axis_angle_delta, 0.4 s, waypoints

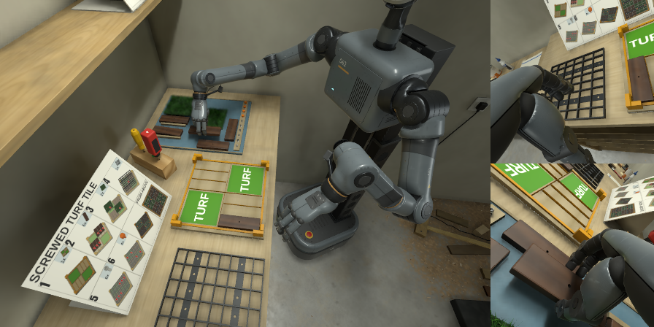R 603 -320 928, 1 0 -100, 47 88 0, 43, tips 16 17 124, 26 76 124, 6 76 125, -13 41 57. L 495 321 1093, 0 0 -100, -100 0 0, 96, tips 17 13 122, 29 -106 123, 6 -107 125, -18 -107 121. Base. Camera 753 559 1726, -24 -59 -77, -93 38 0

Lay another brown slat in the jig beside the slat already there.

right position: -0.3 9.2 3.2; rotation: 0.93 -0.38 -0.02 2.8; gripper: 2.8; thumb: 0.1 1.3 -0.2; index: -0.1 -0.6 -0.1; middle: 0.0 -0.7 -0.2; ring: 0.0 0.1 -0.1
left position: 0.0 0.1 0.0
base: 0.0 0.0 0.0
